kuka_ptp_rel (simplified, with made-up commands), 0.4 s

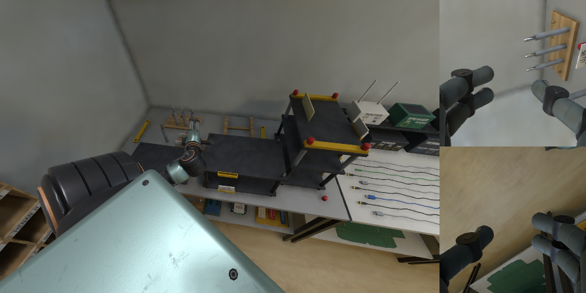R joints -40 12 130 0 -85 -70, 226 -298 813, 9 -15 -98, 21 97 -13, 36, tips 0 -27 145, 12 26 147, -12 26 147. L joints -27 30 137 -43 -76 56, 416 470 1071, 64 73 -24, -35 -1 -94, 35, tips 0 27 146, 12 -26 147, -12 -26 147. Torso joints 785. Base. Head 40 50. Camera 109 58 1542, 49 41 -77, 64 -77 0

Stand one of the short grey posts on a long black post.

R: PTP_REL {A1 0.05, A2 -0.53, A3 0.09, A4 -0.45, A5 -0.16, A6 -0.35}
R: GRIP(36.3)
L: PTP_REL {A1 -0.13, A2 0.78, A3 -0.12, A4 0.40, A5 -0.26, A6 0.66}
L: GRIP(36.1)
SET_base({forward -2.0, left 19.4, turn_left -0.10})
